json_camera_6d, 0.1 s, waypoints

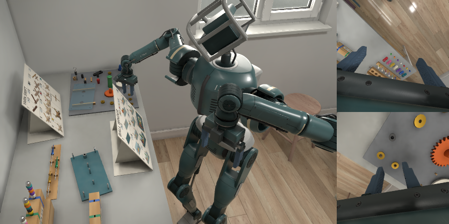R -241 -119 1856, -2 78 62, -90 -29 33, 40. L 158 125 940, -2 78 63, 71 45 -54, 110. Base. Camera 1932, 2 -78 -63
{"right": {"position": [-0.241, -0.119, 1.856], "rotation": [-0.441, 0.548, -0.711, -0.897, -0.291, 0.332], "gripper": 0.040}, "left": {"position": [0.158, 0.125, 0.940], "rotation": [0.707, -0.434, 0.558, 0.707, 0.452, -0.544], "gripper": 0.110}, "base": [0.000, 0.000, 0.000]}

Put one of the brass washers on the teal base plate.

{"right": {"position": [-0.237, -0.104, 1.887], "rotation": [-0.441, 0.547, -0.711, -0.897, -0.291, 0.333], "gripper": 0.040}, "left": {"position": [0.156, 0.125, 0.940], "rotation": [0.707, -0.435, 0.558, 0.707, 0.451, -0.544], "gripper": 0.110}, "base": [0.000, 0.000, 0.000]}
